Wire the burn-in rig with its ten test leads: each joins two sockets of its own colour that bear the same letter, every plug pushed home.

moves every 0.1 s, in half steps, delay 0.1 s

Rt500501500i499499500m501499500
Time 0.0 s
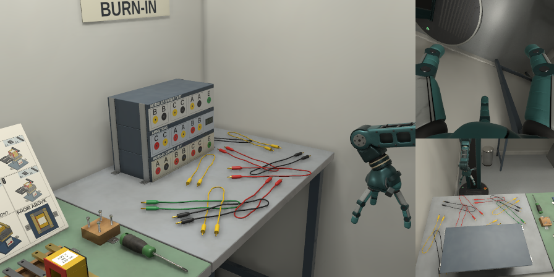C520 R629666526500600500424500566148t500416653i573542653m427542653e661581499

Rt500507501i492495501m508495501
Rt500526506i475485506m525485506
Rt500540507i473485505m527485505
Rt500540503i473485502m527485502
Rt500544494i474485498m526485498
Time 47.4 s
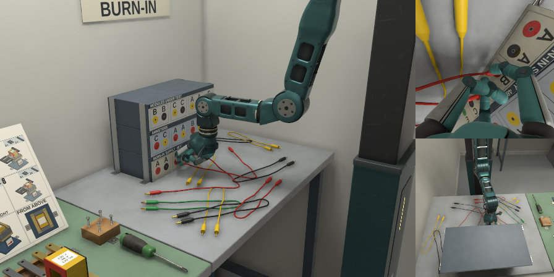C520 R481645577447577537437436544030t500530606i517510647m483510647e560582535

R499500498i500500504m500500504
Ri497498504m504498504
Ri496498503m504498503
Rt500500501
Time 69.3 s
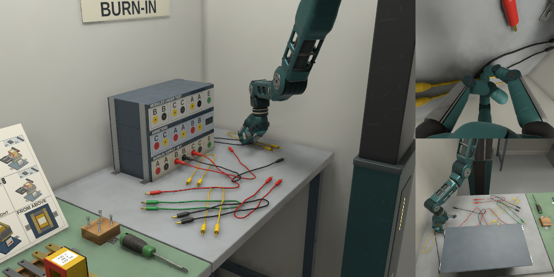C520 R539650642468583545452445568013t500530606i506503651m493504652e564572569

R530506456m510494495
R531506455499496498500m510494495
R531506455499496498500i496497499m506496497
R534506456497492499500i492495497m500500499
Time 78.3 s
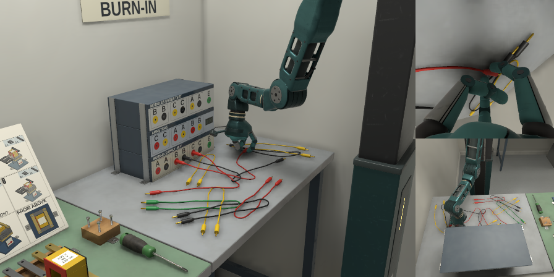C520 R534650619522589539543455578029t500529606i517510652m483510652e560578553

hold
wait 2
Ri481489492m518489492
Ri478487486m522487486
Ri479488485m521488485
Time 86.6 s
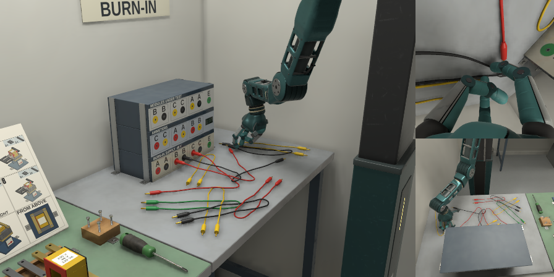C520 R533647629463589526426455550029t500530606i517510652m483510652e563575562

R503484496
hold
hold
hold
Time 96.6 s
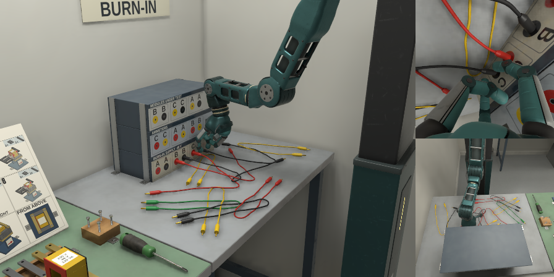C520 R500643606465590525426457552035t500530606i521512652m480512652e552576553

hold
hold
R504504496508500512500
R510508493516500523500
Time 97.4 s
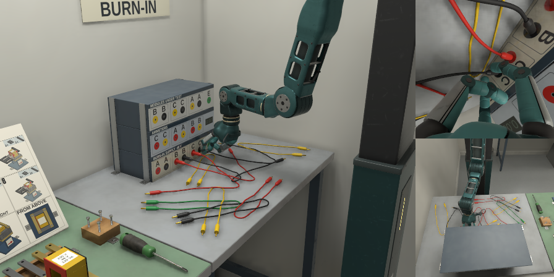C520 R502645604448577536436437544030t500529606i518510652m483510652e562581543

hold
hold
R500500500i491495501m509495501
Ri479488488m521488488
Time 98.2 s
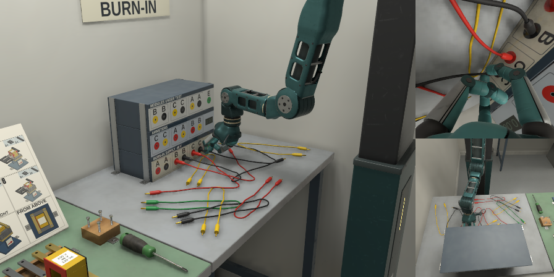C520 R502645605447577536437436543018t500529606i510506650m491505650e563581541

hold
hold
hold
R490498507
R483496515
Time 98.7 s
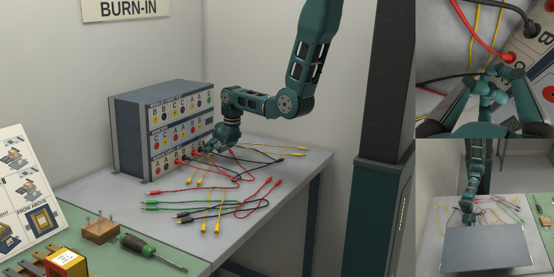C520 R502645605447577536437436543018t500530606i510506650m491505650e563581541

R477494521
R472494521
R474494520
R475494521
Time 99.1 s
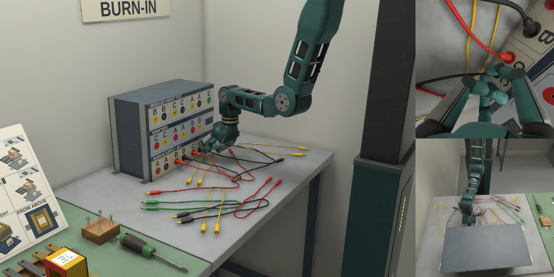C520 R501645605448578535436437544017t500530606i510506649m491505649e561581544

R475494521
hold
hold
R483494515
R489496510
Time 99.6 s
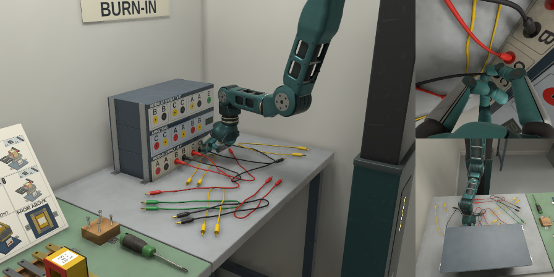C520 R501645605448578535436437544017t500529606i510506649m491505649e561581544

R494498505
R498498501
R498498501
hold
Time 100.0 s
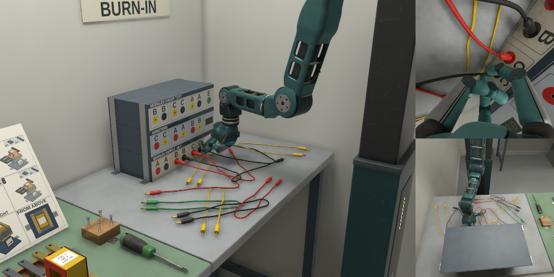C520 R501645605447577536437436544018t500530606i510506649m491505649e562581542

hold
hold
Ri496498496m504498496
R499498503i511506498m489506498
hold
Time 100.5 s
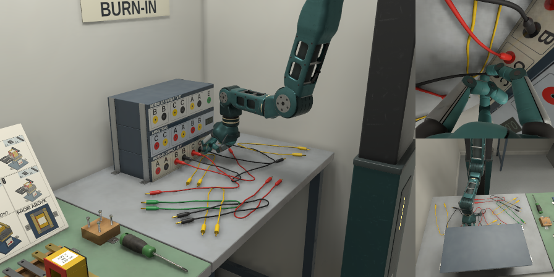C520 R501645605447577536437436544018t500529606i510506649m491505649e562581542

Ri511506498m489506498
Ri505503502m494503502
Ri499500504m500500504
Ri495497504m503498504
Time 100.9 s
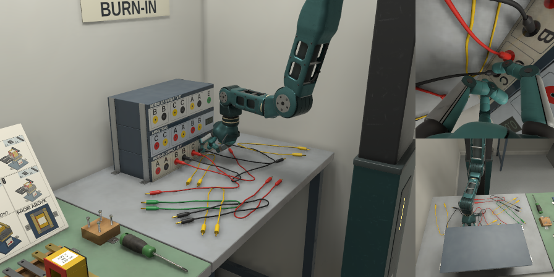C520 R501645606447577537437436543035t500530606i521512647m480512647e562581542

Ri496498503m503498503
hold
Rm501499501
hold
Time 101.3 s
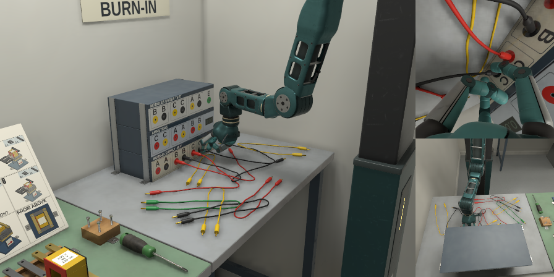C520 R501645606447577536437436543031t500530606i518510652m482510652e562581542

hold
R514478488
R529456481500504500500
R537456493496522497500
R541468511492542493500
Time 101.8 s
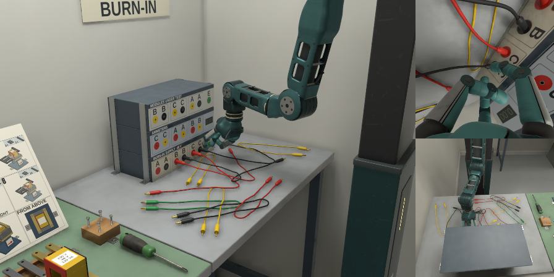C520 R505639603449577538438436546030t500529606i518510652m483510652e565582539

R543486528491548491500
R540502536492544493500
R526508525496526496500
hold
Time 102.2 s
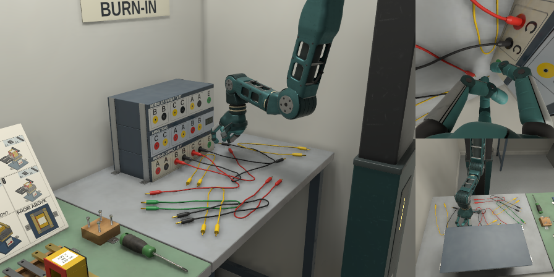C520 R514637609467582547454443567030t500530606i518510652m483510652e565582541

hold
hold
R499500498500500500500
hold
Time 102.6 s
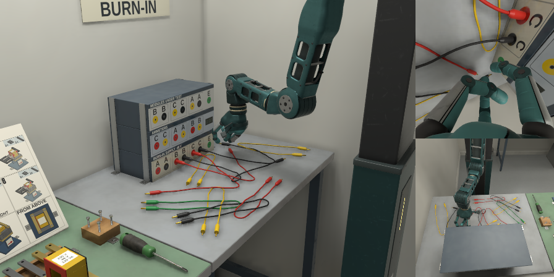C520 R515637610468582548454443568030t500529606i518510652m483510652e565582541

R497500504 B499500499
R494500505 B497500499
R489500505 B494500500
R487498506 B491500500
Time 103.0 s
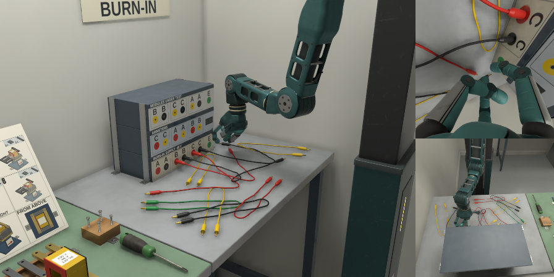C520 R514637610468582547454443568030t500530606i518510652m483510652e565581542

R485498510 B490500500
R482498513 B488500500
R479500515 B487500500
R475500517 B486500500
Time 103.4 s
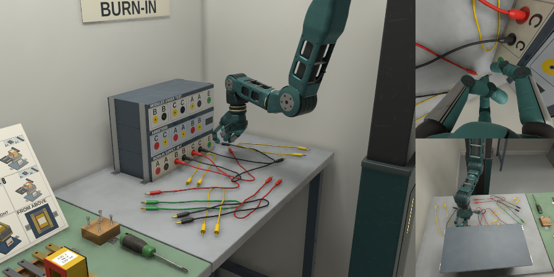C520 R515637610468582547454443568030t500529606i518510652m483510652e565580542

R475500517 B485500500
R475498517 B484500500
R479500515 B485500500
R479500515 B486500500
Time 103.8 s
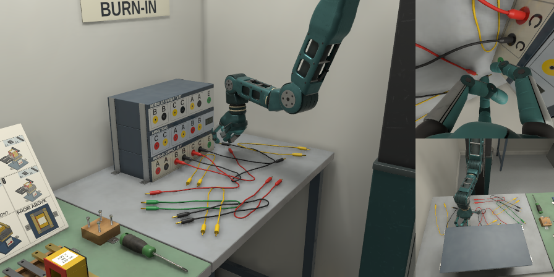C520 R514637610468582547454443568030t500530606i518510652m483510652e566578543

R479500515 B487500500
R480500514 B488500500
R484500513 B490500500
R487500509 B492500500
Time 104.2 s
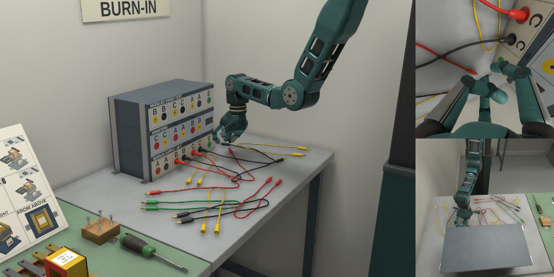C520 R515637610468582547454443568030t500530606i518510652m483510652e567576544

R490498507 B494500500
R496500504
hold
R498502501
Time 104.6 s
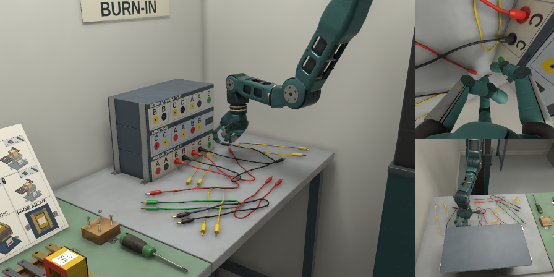C520 R515637610468582548454443568030t500529606i518510652m483510652e568575544

hold
hold
hold
hold
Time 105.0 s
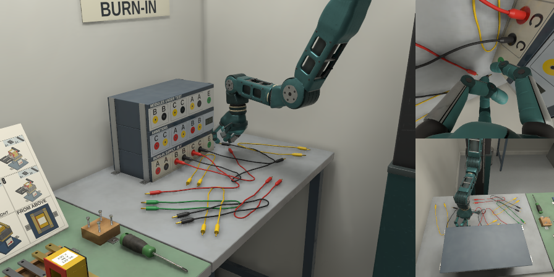C520 R515637610468582547454443568030t500530606i518510652m483510652e568575544

hold
hold
R516496514500512500500
R531494527500524500500
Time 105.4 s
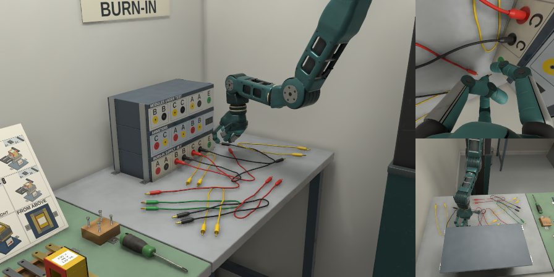C520 R515637610468582548455443568030t500529606i518510652m483510652e568575544

R537506533500538500500
R533524530500548500500
R521536521500538500500
R509538509500520500500
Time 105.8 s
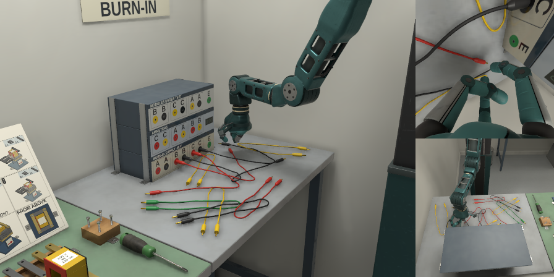C520 R523640617484582555477443579030t500530606i518510652m483510652e568574547

R503524501500508500500
hold
hold
hold
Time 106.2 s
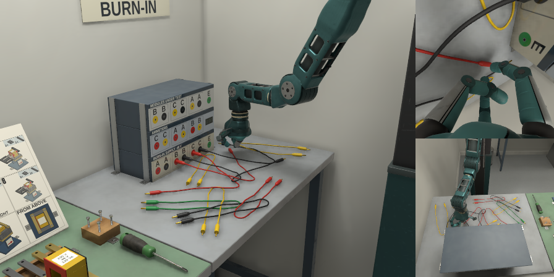C520 R524644617487582556482443580030t500529606i518510652m483510652e567573548

R497516504500502500500
R496532504
R497530504
R498518501
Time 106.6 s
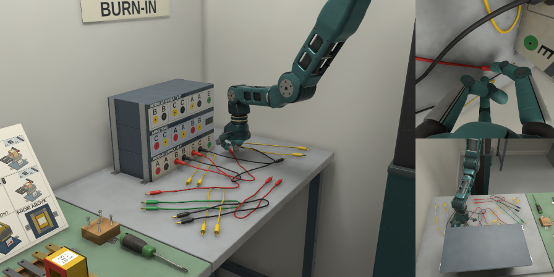C520 R523648618488582556482443580030t500530606i518510652m483510652e566572549

R500510500
hold
hold
hold
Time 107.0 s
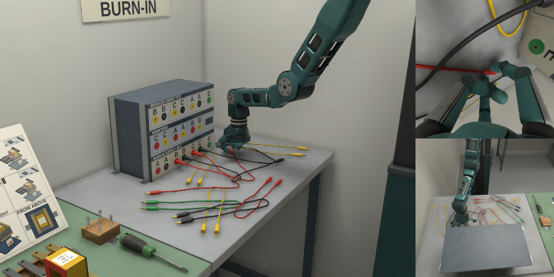C520 R523650618488582556482443580030t500530606i518510652m483510652e565571550

R500502500i483490494m518490492
Ri478487486m522487486
Ri479488485m521488485
Ri479488484m521488484
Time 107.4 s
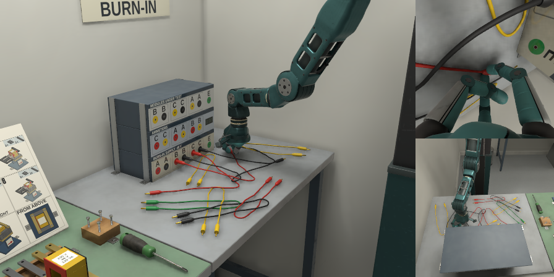C520 R523650618488582556482443580019t500529606i511506650m490506649e565571550

hold
hold
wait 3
R506480481505494502500
R513462460513484503500
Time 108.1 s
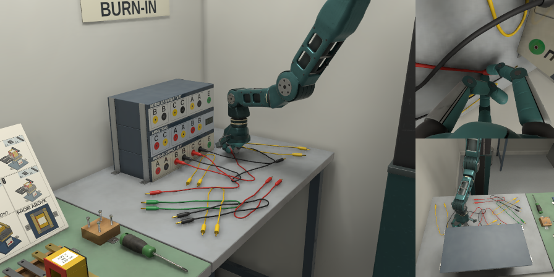C520 R523650618488582556482443580020t500530606i511506650m490506649e565571550

R519458448521472505500
R520460447527462509500
R510464453530456514500
R495468462529456517500
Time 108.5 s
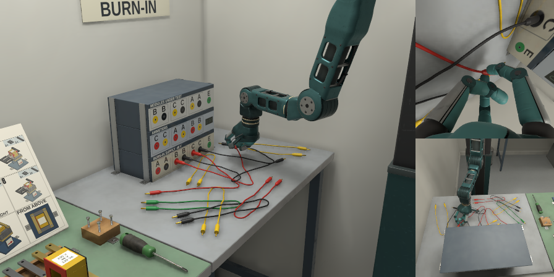C520 R526641607469571563469430564020t500530606i511506650m490506649e578581533

R485474465527456518500
R481478462526456521500
R475476454524458521500
R470470448522460522500
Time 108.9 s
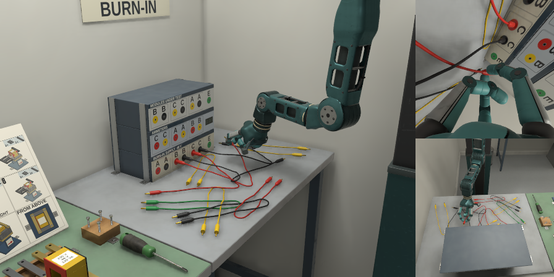C520 R522635599439552560464414537019t500529606i511506650m490506649e589583519

R455460446514474515500
R440452456505490506500
R430452490
R430456526
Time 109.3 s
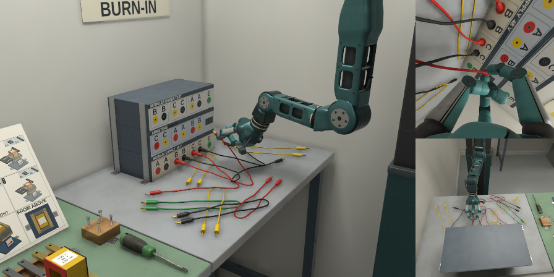C520 R511625588426541553467409523020t500530606i511506650m490506649e593584513

R444466544
R462478544
R479494520496498496500
R493508495491498487500
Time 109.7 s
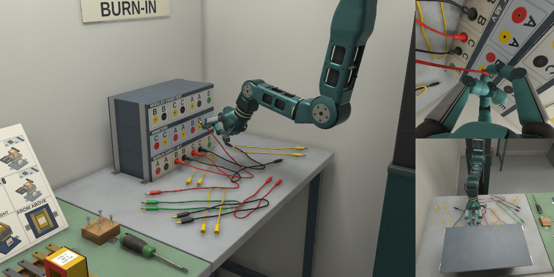C520 R500619597426541553466409524019t500529606i511506650m490506649e584583523

R498508487482500473500
R497500490475500463500
R495494498471500461500
R493496499471500461500
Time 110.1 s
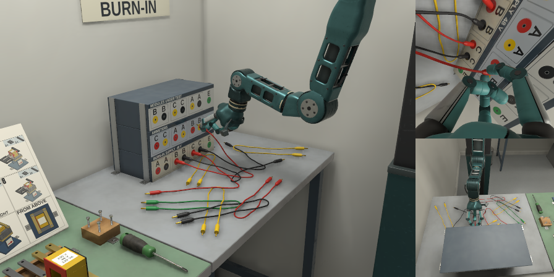C520 R500620594437563545448422536020t500530606i511506650m490506649e576581529

R493504499476500465500
R494508501481500476500
R496504500489502487500
hold
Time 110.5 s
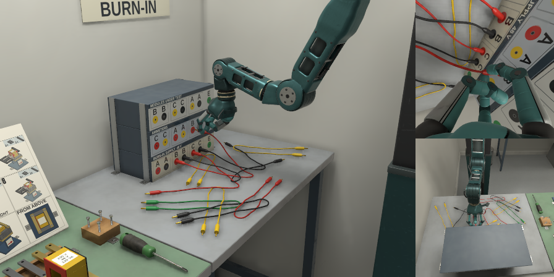C520 R498622594453582533433442547020t500530606i511506650m490506649e564575540

R500500500
hold
hold
R496500504499498498500
R492500506498498496500
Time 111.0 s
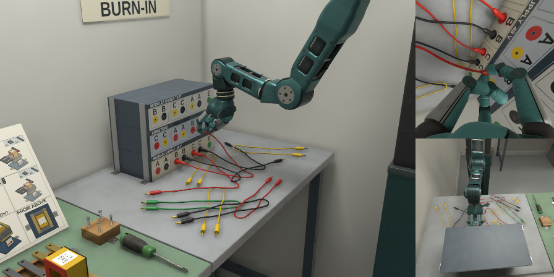C520 R498622594454582533433443548019t500529606i511506650m490506649e562574541

R492500506
R493500504
R495500503
hold
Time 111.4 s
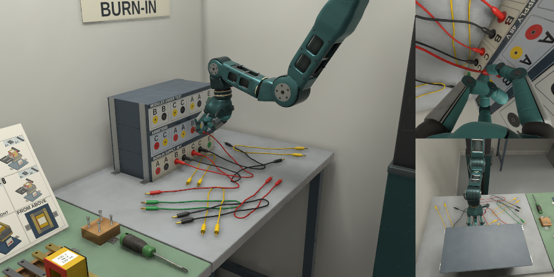C520 R497622595455583532432445548020t500530606i511506650m490506649e560573542

R498500501
R496500502
hold
R498498501
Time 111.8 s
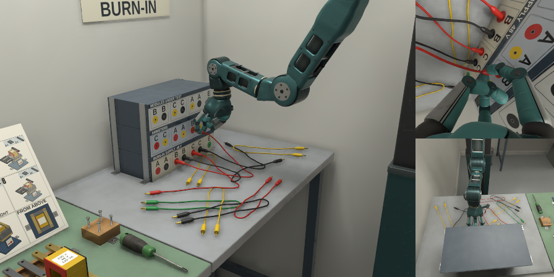C520 R496622596455583532432445548019t500529606i511506650m490506649e560572543

hold
hold
hold
R498500501
hold
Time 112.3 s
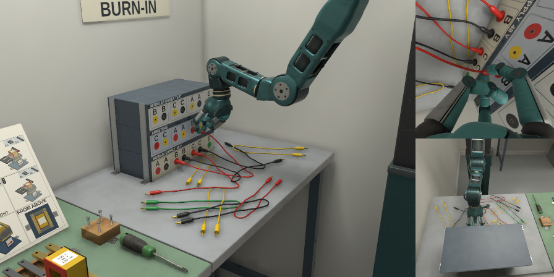C520 R496622596455583532432445548020t500530606i511506650m490506649e559572543

R497500504
R494500505
R490498507
R488498508
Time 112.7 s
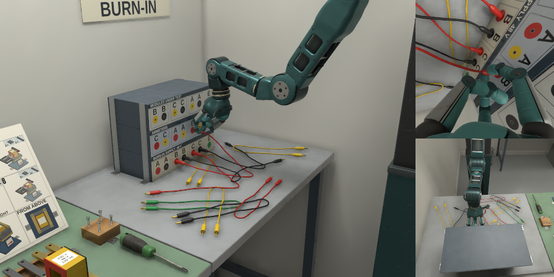C520 R495622596455584532432445548019t500529606i511506650m490506649e559572544

R490500507
hold
hold
Ri496498495m504498495
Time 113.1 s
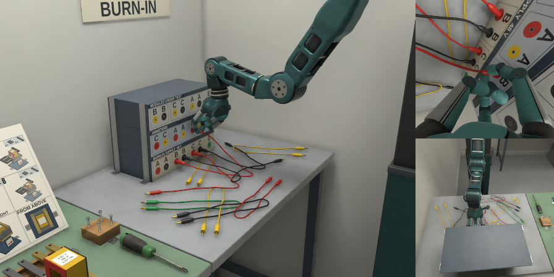C520 R495622597455584532432445548019t500530606i511506650m490506649e558571544

Ri511506498m489506498
hold
Ri512507499m488507499
R500500500i503502503m496502503
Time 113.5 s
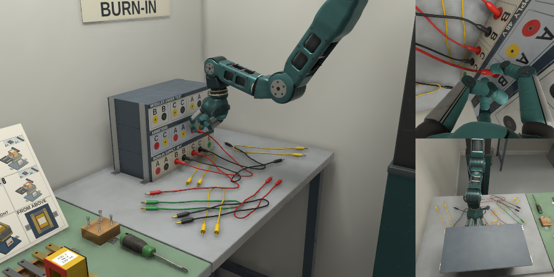C520 R494622597455583532432445548032t500530606i519511647m482511647e558571545

Ri498499504m502499504
Ri495497504m505497504
Rm504498503
Ri497498502
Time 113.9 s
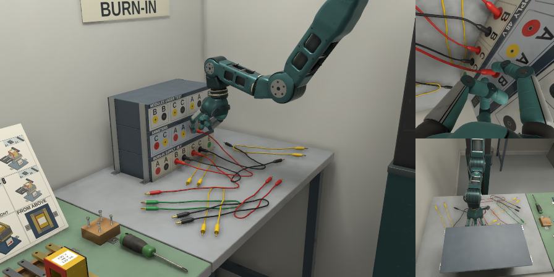C520 R494622597455583532432445548032t500530606i519511651m482511651e558571545

Ri499499501
hold
hold
R512506492507498510500
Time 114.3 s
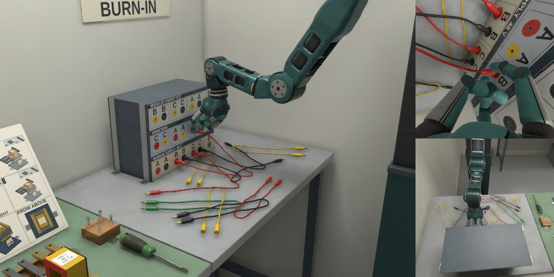C520 R494622597455583532432445548030t500529606i517510653m483510652e558571545

R522510487513498518500
R519506488509500513500
hold
hold
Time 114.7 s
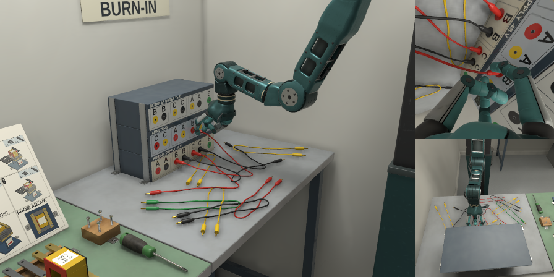C520 R497623595448577537437436544030t500530606i517510653m483510652e565576539

R498502501500500500500
R498502501
Ri491495500m508495500
Ri478487486m522487486
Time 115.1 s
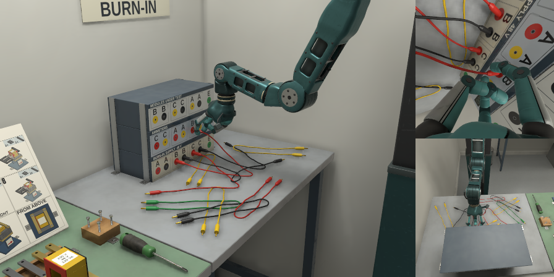C520 R496623596448577537437436544029t500529606i517510653m483510653e565576539

Ri478487486m522487486
Ri479488484m521488484
Ri479488484m521488484
hold
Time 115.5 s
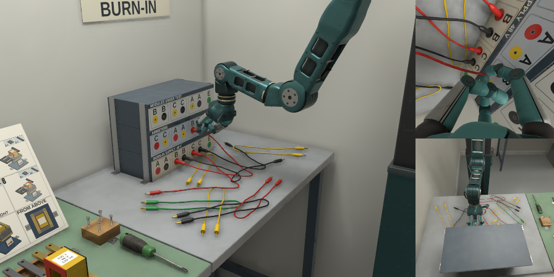C520 R497623595448577537437436544017t500530606i509505649m491505649e565576539

hold
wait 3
R488498508
R479496515
R474494520
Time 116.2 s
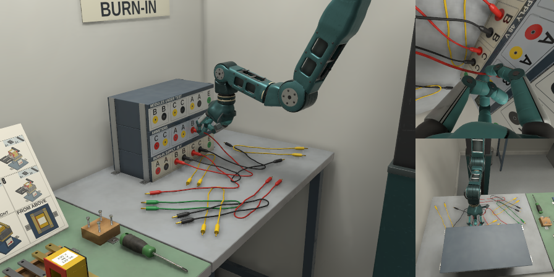C520 R496623596448577536436437544016t500530606i508505649m491505649e564575539

R472494521
R476496519
R474494520
R474494520
